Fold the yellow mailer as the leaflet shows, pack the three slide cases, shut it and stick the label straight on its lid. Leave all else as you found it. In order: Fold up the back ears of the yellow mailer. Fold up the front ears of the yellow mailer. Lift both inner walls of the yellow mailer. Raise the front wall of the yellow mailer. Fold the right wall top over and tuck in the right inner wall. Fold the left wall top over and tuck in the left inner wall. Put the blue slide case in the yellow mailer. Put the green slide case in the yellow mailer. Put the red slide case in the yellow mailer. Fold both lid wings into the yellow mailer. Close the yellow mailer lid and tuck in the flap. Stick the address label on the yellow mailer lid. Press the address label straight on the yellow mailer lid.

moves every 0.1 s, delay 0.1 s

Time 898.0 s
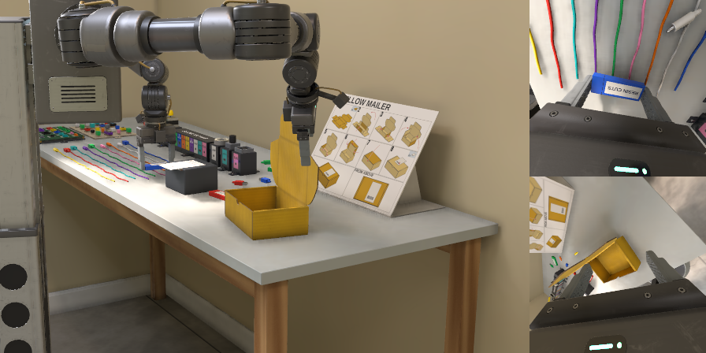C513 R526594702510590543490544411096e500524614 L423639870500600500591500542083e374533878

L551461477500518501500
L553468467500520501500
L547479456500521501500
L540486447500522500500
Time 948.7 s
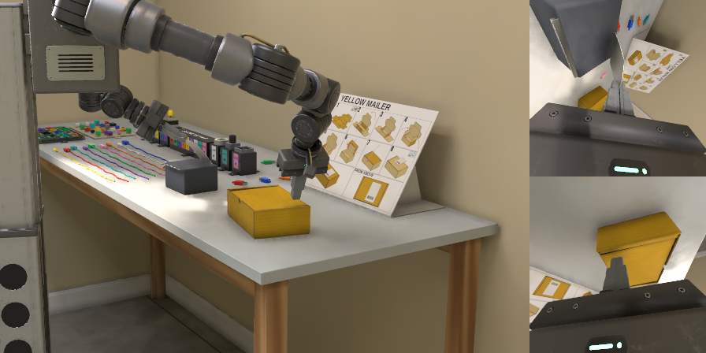C513 R521628727486590542405501468000e504545646 L454613824587549497548417528000e376543873

L552502461500506500500
L547498452500505500500e528542485
L543495447500504500500
L541495445500504500500
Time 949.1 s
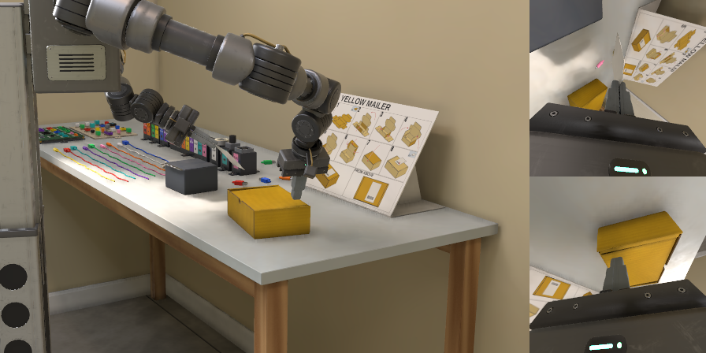C513 R521628727486590542405501468000e504545646 L473613806587549490550417524000e387560867

L539495446499503501500
L538494445499503501500
L535494444500503500500e539544459
L533495443500503500500
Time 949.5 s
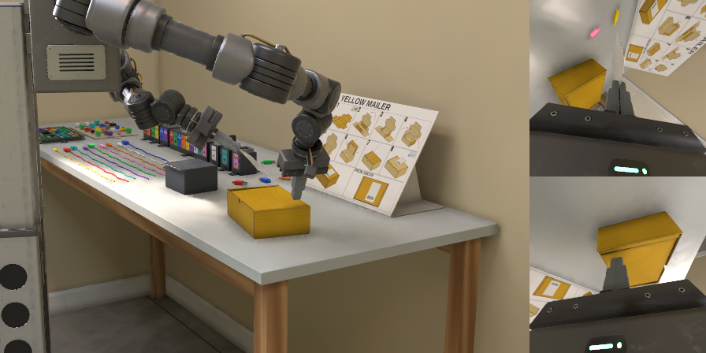C513 R521628727486590542405501468000e504545646 L487611787586550487551417523000e398574857

L531496441500503500500
L529498440500503500500
L522501438500503500500e528532439
L514503437500503500500e523528437
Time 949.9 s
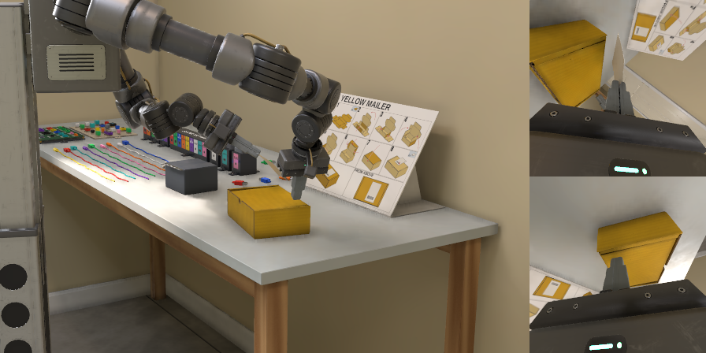C513 R521628727486590542405501468000e504545646 L501610760585549483552417520000e415594829

L506504443500503500500
L501505452500503500500
L499504473
hold
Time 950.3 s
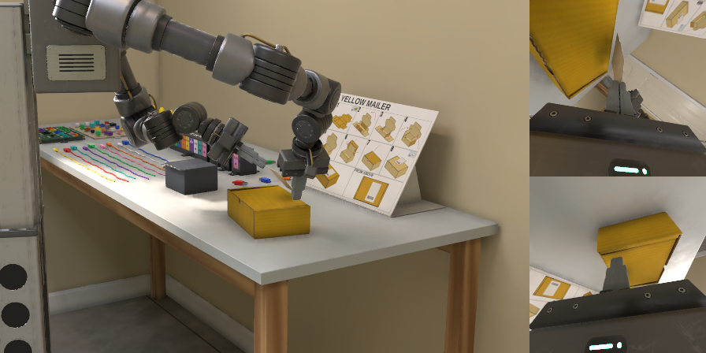C513 R521628727486590542405501468000e504545646 L502612740585549480553417518000e419601810

L500500500
hold
hold
hold
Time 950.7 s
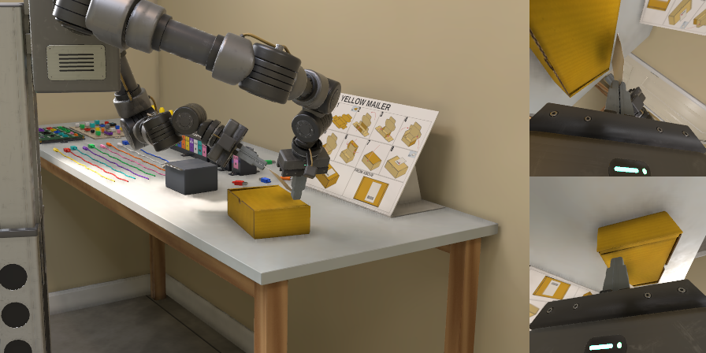C513 R521628727486590542405501468000e504545646 L502612740585549479553417518000e419601810

R500507499500499500500 L500503499500499500500
R500513499 L500506499
R500513500 L500508499
R500508500 L499509499
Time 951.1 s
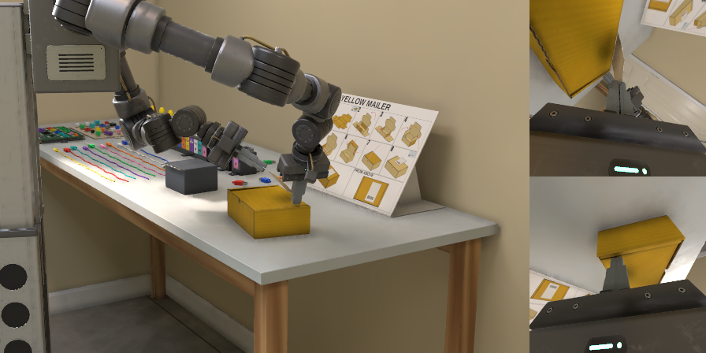C513 R521631727486590542406500467000e503547647 L502613740585549480553417518000e419601809

R500505500 L496510499
L494511498
L493514497
R500505500499500501500 L492517497
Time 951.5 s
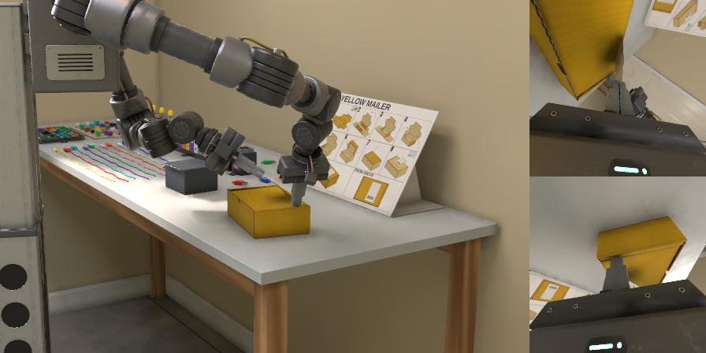C513 R521632727486590542406501467000e503547647 L500618739585549480553417519000e416602809

L491519497
L492520497
L495521498
L498518499
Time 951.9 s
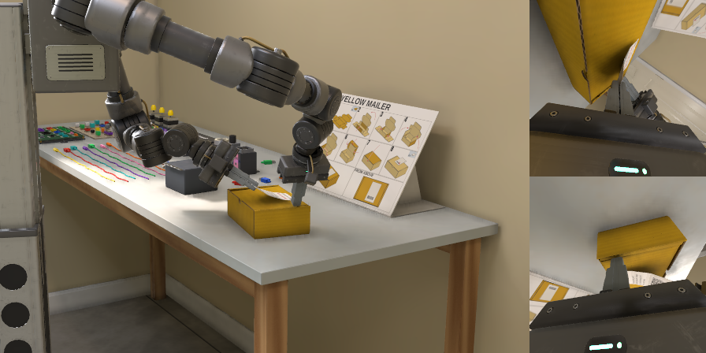C513 R521632727485590542406500467000e503547648 L497626738585549480553417518000e412603809

L499512500e500500502
L500506500500500500516e502500501
L501500500
L500497500
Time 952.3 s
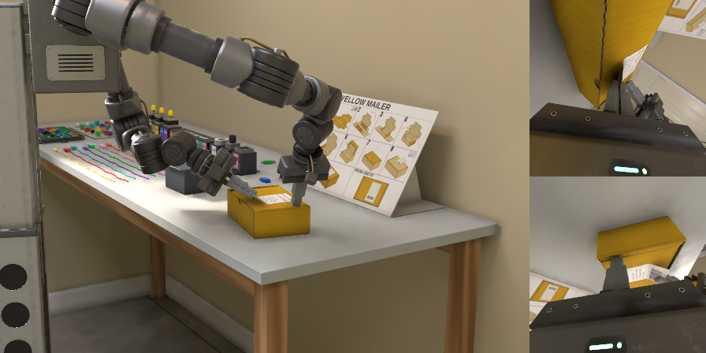C513 R521632727485590542406500467000e503547648 L497629738585549480552417519015e412603809

hold
hold
hold
hold
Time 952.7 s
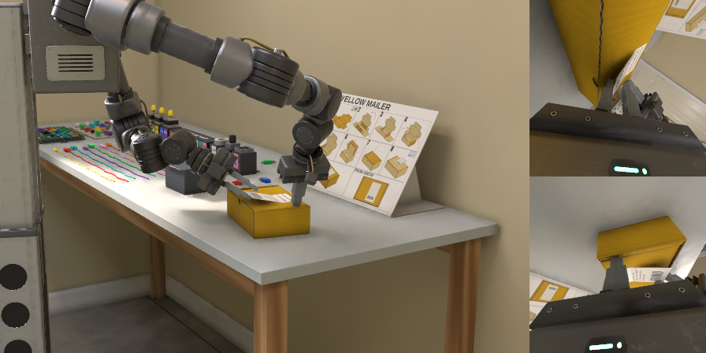C513 R521632727485590542406500467000e503547648 L496629737585549480552417518016e412603809

hold
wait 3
L502500501
hold
L502500501
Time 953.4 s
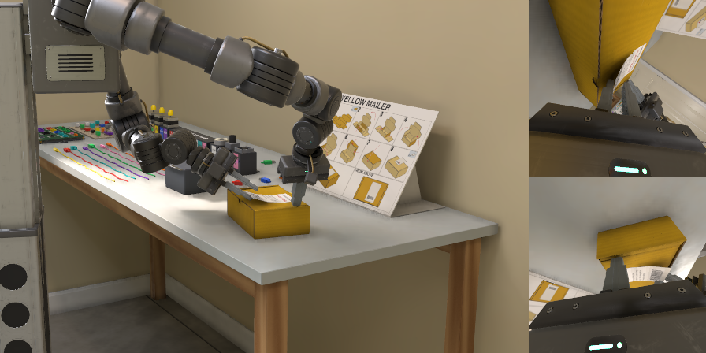C513 R521632727485590542406500467000e503547648 L496629738585549480552417519016e412603809

hold
hold
L501500500
L499500499
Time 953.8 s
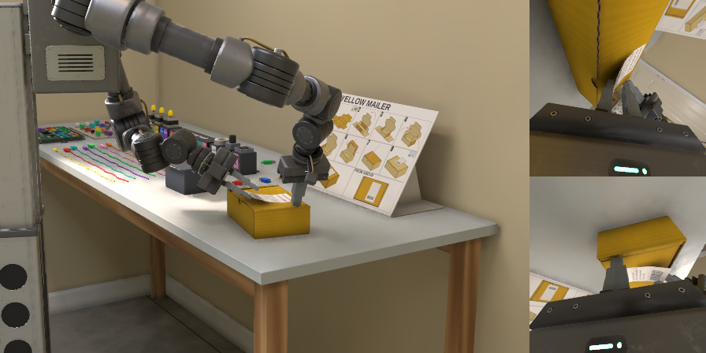C513 R521632727485590542406500467000e503547648 L496629738585549480552417518016e412603810

L495500498
L490500496
L486498495
R500499501499500499500 L485491500497501506534
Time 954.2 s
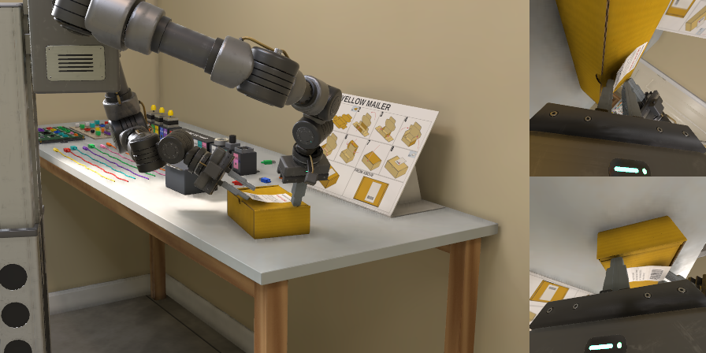C513 R521632727485590542406500467000e503547648 L494628737585549480552417518016e411604809

R499489505497500498500e504489504 L486479512491503515500
R496484512495500497500e507484513 L489471524489504519500
R493488521491500496500e506486528 L492474532492503514500e525463569
R490497527489500495500 L494481533494502509500e527455570
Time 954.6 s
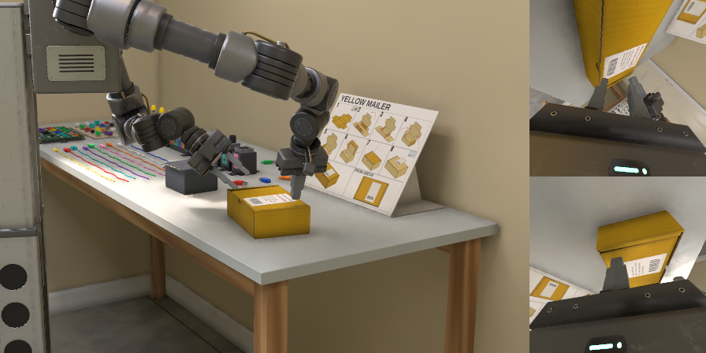C513 R519628731489593535406501467000e505543653 L488619743573562470569432525049e414596825

R490501529488500494500 L494484532495502507500e531445568
R490507526488500495500 L494484533496501507500
R491510524489500495500 L494484534496501508500
R492513521490500495500 L493484537496502508500
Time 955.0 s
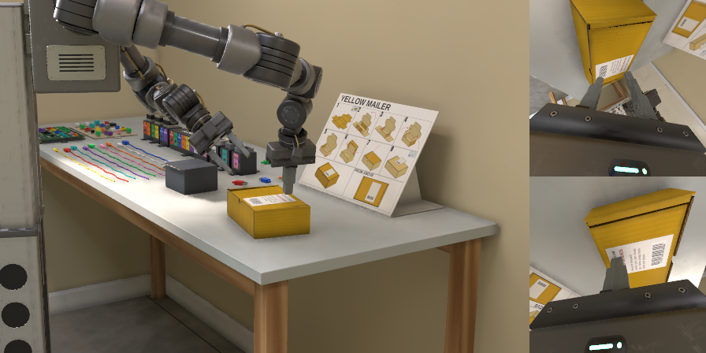C513 R516630742495598520406502466000e504542673 L486612757566566465575440528050e427573850

R495513513 L492482544495502509500
R497512505 L490479549494502511500
L491479546495501510500
R499506499500500500500 L494483538496501509500
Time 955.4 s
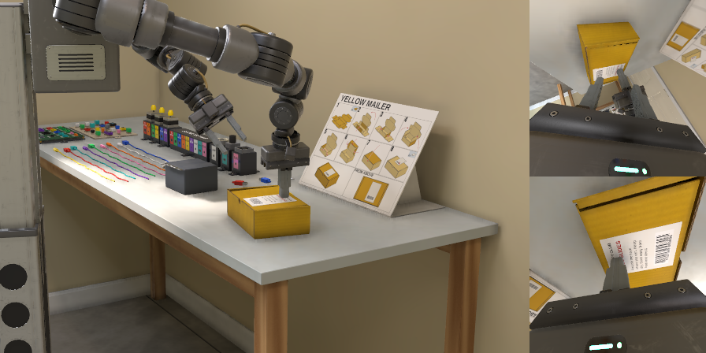C513 R514632746499599514406504467000e502542681 L482603774557571459582451530050e426548867

R498501499 L498491522
R495496498
R483496494
R472499489 L500499499
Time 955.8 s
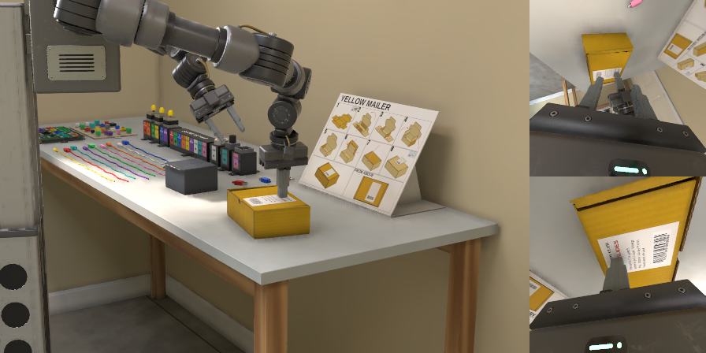C513 R512632745499599514406504467000e503542679 L482601780553573457585456530050e423542870

R476506490 L499499499500500500500
R488510495
R497508499
R498506500
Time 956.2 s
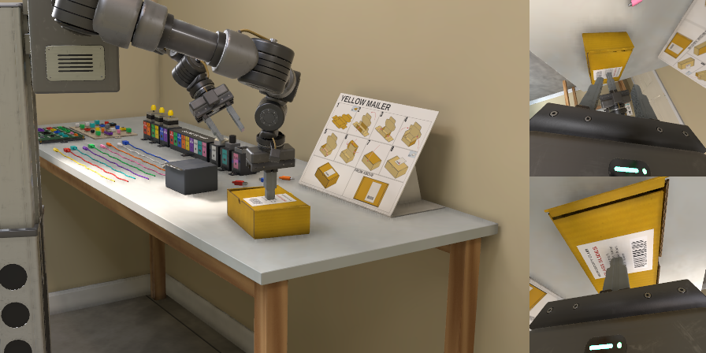C513 R506633742500599515406505467000e502545675 L481601780553573457584456530050e422541870

R497501500
R494496498
R482496494
R473499490e501503489
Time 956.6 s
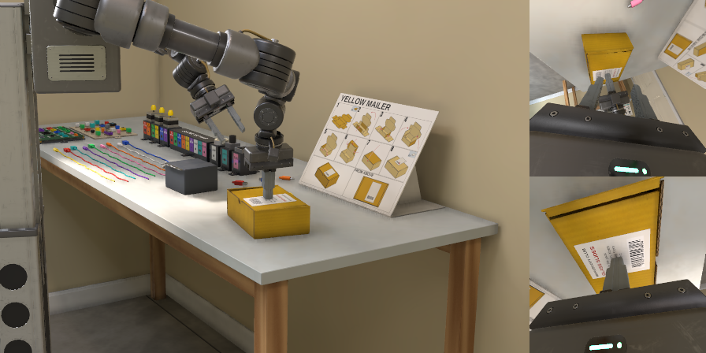C513 R503632742499599514406504467000e503545674 L482601780553573457585456530050e422542870

R476506491
R489510496
R497508499
hold
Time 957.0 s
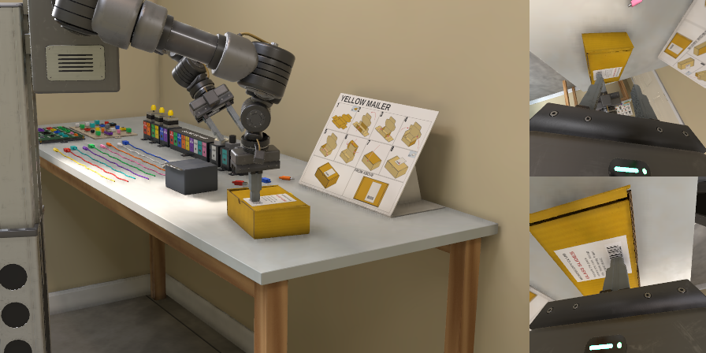C513 R497633739499599515406504467000e503547672 L481601780553573457584456530050e422541870

R498501499
R498492498500500501540
R501472492500500501540e509477493
R506454483500500500540e516455483
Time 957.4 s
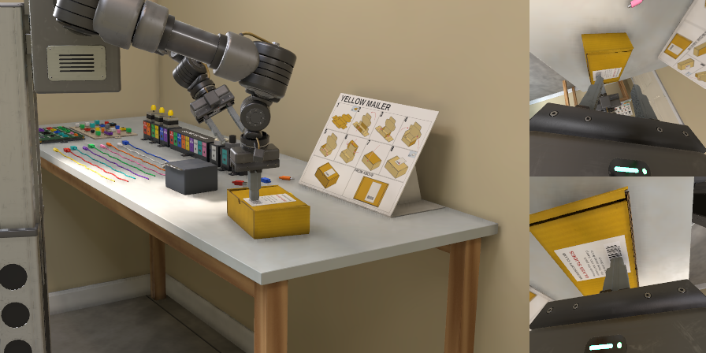C513 R496629738498599514406503467003e504543671 L482601780553573457585456530050e422542870

R512454468500500500540e517447471
R516464454500500500540e512458456
R519472446500500501528e506471446
R519477446e501480444
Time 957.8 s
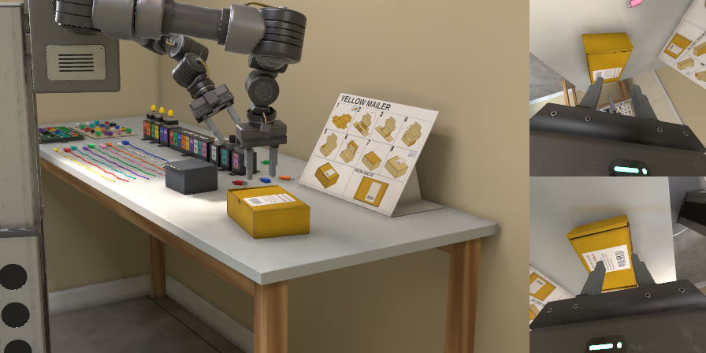C513 R502613722499599514406504467060e509526655 L482601780553573457585456530050e422541870

R517481452e498483451
R513485462e497484462
R508490479e498490480
hold
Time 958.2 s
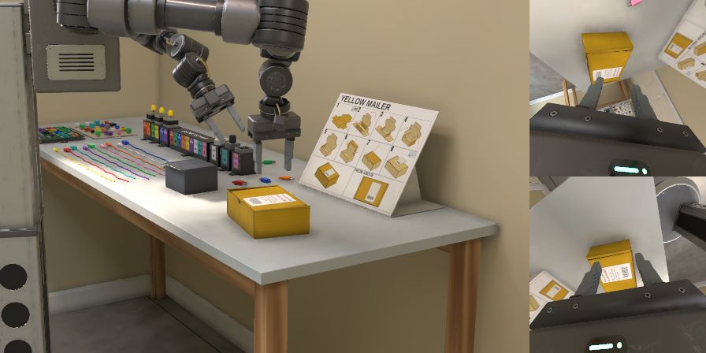C513 R507607706498599515406503467060e508520638 L482601780553573457585456530050e422542870

hold
hold
hold
hold
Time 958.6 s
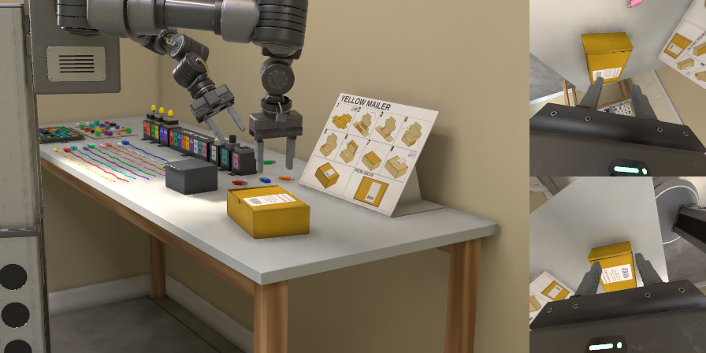C513 R508607706498599514406503467060e508520639 L482601780553573457585456530050e423542870

hold
R500501499 L499500499
hold
hold
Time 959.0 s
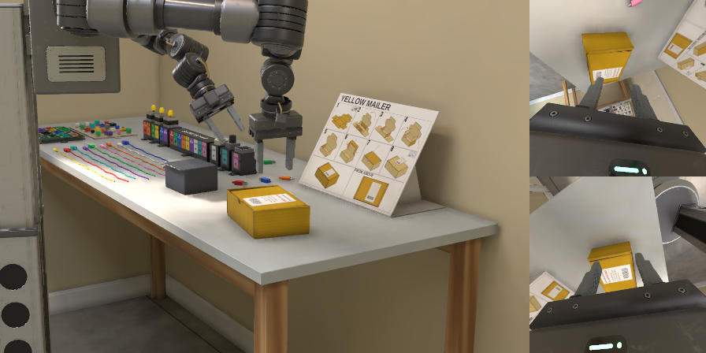C513 R508607706498599514406503467060e508520638 L482601780553573457585456530050e423542870

hold
hold
hold
hold
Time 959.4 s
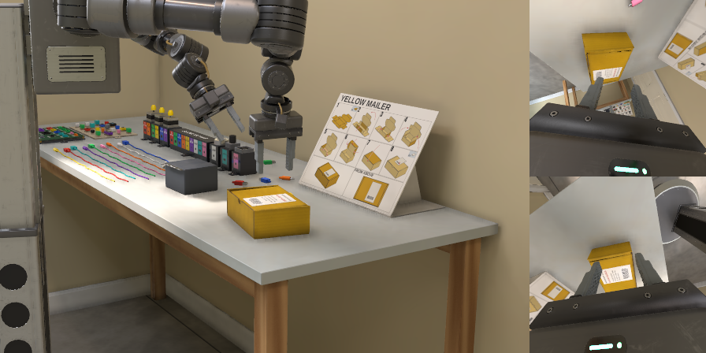C513 R508607706498599514406503467060e508520638 L482601780553573457585456530050e423542870

hold
hold
hold
hold
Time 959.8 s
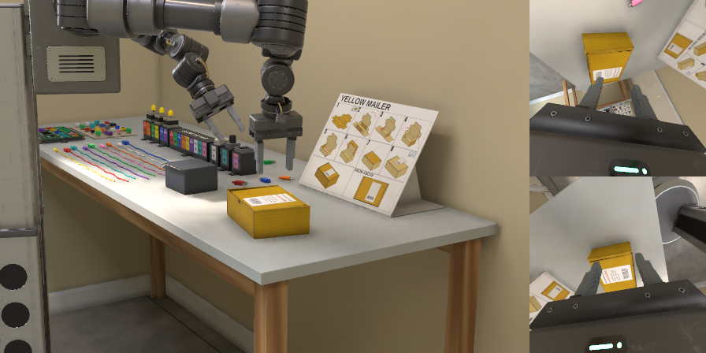C513 R508607706498599514406503467060e508520638 L482601780553573457585456530050e423542870

done
